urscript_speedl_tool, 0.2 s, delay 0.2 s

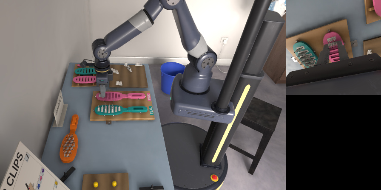R -134 675 831, 0 100 0, -9 0 100, 25. Base. Camera 717, 5 63 77, 100 -8 0

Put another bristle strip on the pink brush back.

speedl(in_tool([-0.002, 0.000, 0.004, 0.00, -0.01, -0.01]), a=5)
rq_move(163)
set_base([0.000, 0.000, 0.00])
